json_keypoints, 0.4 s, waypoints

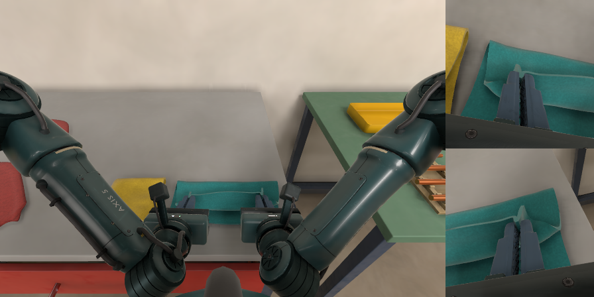R 404 -89 219, 88 -1 -48, -1 -100 -1, 5. L 401 78 220, 87 -5 -48, -5 -100 2, 4. Base. Head 0 41. Camera 114 1 635, 75 0 -66, 0 -100 0
{"right": {"points": [298.1, -88.5, 276.7, 403.6, -76.9, 219.4, 403.4, -101.5, 219.3]}, "left": {"points": [296.3, 84.8, 278.2, 400.6, 66.4, 220.4, 401.7, 90.3, 219.9]}, "base": [0.0, 0.0, 0.000], "head": [0.002, 0.720]}

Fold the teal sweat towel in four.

{"right": {"points": [297.3, -89.3, 275.0, 402.8, -78.3, 217.4, 402.3, -103.9, 217.3]}, "left": {"points": [295.5, 84.5, 273.8, 400.4, 69.6, 216.6, 401.2, 89.6, 216.4]}, "base": [0.0, 0.2, 0.000]}
